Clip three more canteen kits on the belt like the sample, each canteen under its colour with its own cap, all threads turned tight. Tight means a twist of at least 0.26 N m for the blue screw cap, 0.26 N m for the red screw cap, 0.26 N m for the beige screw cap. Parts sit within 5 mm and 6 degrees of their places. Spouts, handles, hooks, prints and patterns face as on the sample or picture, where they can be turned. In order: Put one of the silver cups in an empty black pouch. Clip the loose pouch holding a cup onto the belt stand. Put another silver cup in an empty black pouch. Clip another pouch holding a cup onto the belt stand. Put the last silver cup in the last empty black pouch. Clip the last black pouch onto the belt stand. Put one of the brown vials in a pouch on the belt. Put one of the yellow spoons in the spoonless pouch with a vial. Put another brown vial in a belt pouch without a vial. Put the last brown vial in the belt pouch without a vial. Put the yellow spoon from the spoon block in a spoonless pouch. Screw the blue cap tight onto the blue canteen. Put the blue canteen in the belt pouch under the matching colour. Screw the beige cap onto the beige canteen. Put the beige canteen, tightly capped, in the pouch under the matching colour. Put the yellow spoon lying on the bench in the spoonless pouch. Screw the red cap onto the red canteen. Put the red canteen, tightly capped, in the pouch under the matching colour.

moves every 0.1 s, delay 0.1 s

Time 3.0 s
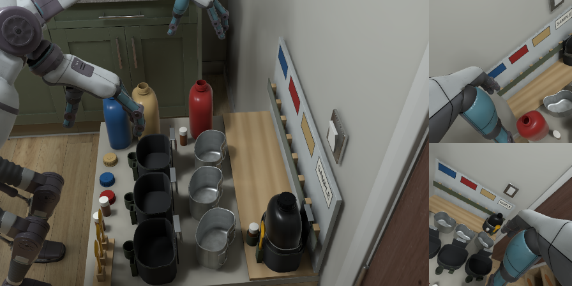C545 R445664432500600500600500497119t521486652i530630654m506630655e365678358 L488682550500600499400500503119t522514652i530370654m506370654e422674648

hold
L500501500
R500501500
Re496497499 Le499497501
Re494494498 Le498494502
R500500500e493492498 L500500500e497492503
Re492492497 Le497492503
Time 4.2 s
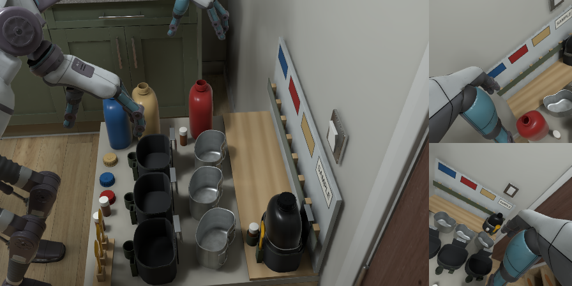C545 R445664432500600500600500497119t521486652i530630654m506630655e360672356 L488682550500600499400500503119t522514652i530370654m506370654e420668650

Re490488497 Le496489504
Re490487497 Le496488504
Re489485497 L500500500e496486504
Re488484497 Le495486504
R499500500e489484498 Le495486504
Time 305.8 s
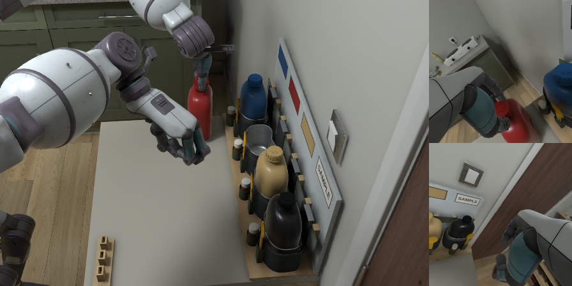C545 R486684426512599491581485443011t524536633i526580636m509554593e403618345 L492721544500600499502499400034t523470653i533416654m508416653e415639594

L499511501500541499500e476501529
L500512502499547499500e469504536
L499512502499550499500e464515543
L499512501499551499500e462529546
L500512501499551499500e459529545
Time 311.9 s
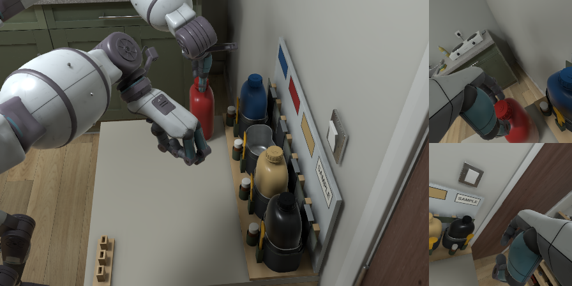C545 R486684426512599491581485443011t524536633i526580636m509554593e403618345 L491721544501600498515498401049t521477653i534408654m509407654e416641593

hold
Lt500497500i500502500m500503500
Lt500495500i500505500m500505500
L500499500501501500500t500495500m500505500
L500500500t500496500i500505500m500505500
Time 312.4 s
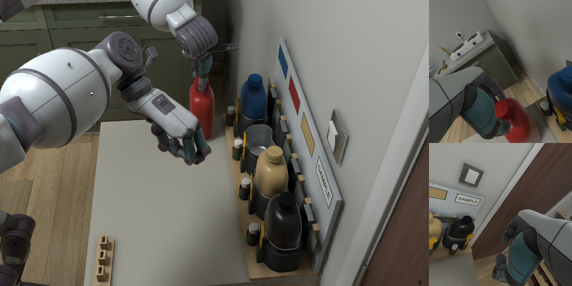C545 R486684426512599491581485443011t524536633i526580636m509554593e403618345 L491721544500600498514498401043t521474653i534411654m509410655e416640593

Lt500497500i500505500m500505500
Lt500502500i500499500m500505500
Li500499500m500505500
Lt501489498i499506499m500504498
L500502500t502475494i499513497m500508496
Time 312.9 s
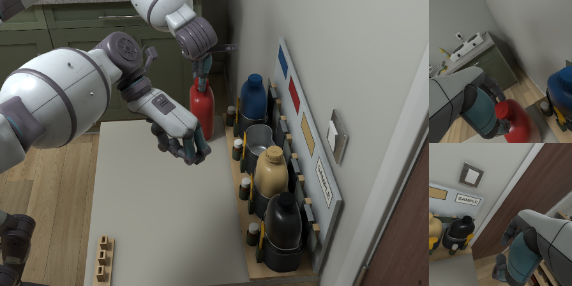C545 R486684426512599491581485443011t524536633i526580636m509554593e403618345 L491721544500600499514499401039t521474653i534412655m509417655e416640593

L500504500t501479496i499510498m500507497
L500506500500502500500
L500508500500508500500t502477495i498511498m499510497
L500510500500517501500t502473493i498513497m499511496
L500510500500526501500t503470491i498516496m499513495e488499515
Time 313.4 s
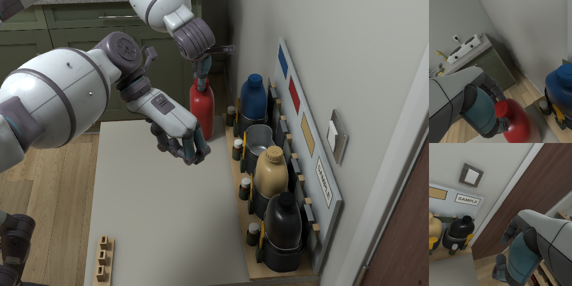C545 R486683426512599491581485443011t524536633i526580636m509554593e403618345 L491722544501600499507499400034t522470653i534414655m509416654e416641593

L500509501499535501500t503467490i498517495m500515494e481497522
L500509501499543501500t503466489i498518495m500516494e474500530
L499509501499548501500e467505538
L499509502499550500500e463511541
L499509502499551500500e460513541
